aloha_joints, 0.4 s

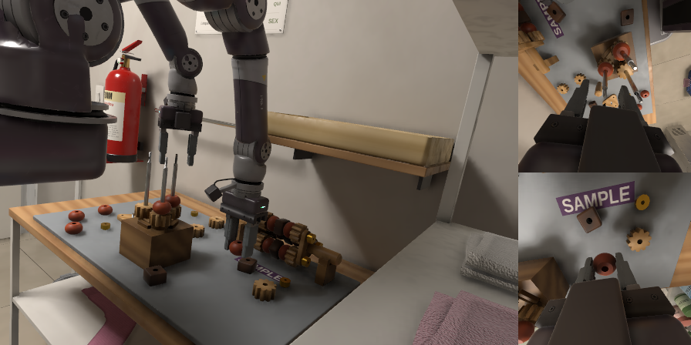R joints -3 48 32 84 -1 16 2, 452 -172 95, 0 0 -100, 3 -100 0, 40. L joints -24 17 43 83 0 36 -96, 421 31 252, 0 0 -100, -87 50 0, 56. Torso joints 868. Base. Camera -109 -621 405, 78 59 -19, 62 -77 14
[-0.414, 0.292, 0.753, 1.456, -0.001, 0.635, -1.677, 0.59, -0.046, 0.841, 0.557, 1.463, -0.011, 0.275, 0.031, 0.42, 0.868, 0.000, 0.000, 0.000]

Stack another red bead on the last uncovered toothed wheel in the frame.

[-0.295, 0.339, 0.723, 1.408, 0.006, 0.674, -1.722, 0.59, -0.183, 0.537, 0.514, 1.658, 0.012, 0.434, 0.155, 0.40, 0.868, 0.000, 0.000, 0.000]
